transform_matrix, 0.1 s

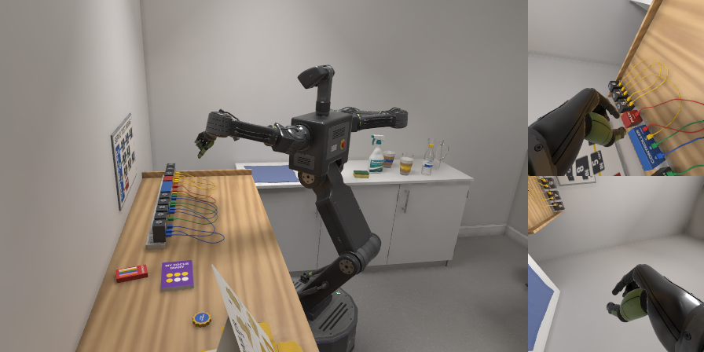R 318 -474 313, 80 -24 -55, 55 65 53, 7, tips 15 31 125, 15 62 126, 7 44 74, -10 40 66, -21 39 59. L 515 285 230, 29 48 -83, -77 63 10, 9, tips 15 -29 125, 15 -64 126, 6 -44 74, -10 -40 66, -21 -39 59. Base. Camera -779 1498 781, 56 -75 -35, -80 -61 3
right matrix: -0.226 0.551 0.803 0.318 0.725 0.646 -0.239 -0.474 -0.651 0.528 -0.546 0.313; gripper: 0.007; thumb: 0.015 0.031 0.125; index: 0.015 0.062 0.126; middle: 0.007 0.044 0.074; ring: -0.010 0.040 0.066; little: -0.021 0.039 0.059
left matrix: -0.568 -0.771 0.288 0.515 -0.608 0.629 0.485 0.285 -0.555 0.100 -0.826 0.230; gripper: 0.009; thumb: 0.015 -0.029 0.125; index: 0.015 -0.064 0.126; middle: 0.006 -0.044 0.074; ring: -0.010 -0.040 0.066; little: -0.021 -0.039 0.059
base: 0.000 0.000 0.000

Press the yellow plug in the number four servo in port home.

right matrix: -0.226 0.552 0.803 0.318 0.725 0.646 -0.240 -0.474 -0.651 0.527 -0.546 0.313; index: 0.015 0.063 0.126; middle: 0.007 0.044 0.073
left matrix: -0.568 -0.771 0.289 0.515 -0.609 0.629 0.483 0.285 -0.554 0.098 -0.827 0.230; gripper: 0.010; thumb: 0.015 -0.030 0.125; middle: 0.006 -0.044 0.073
base: 0.003 -0.004 -0.025
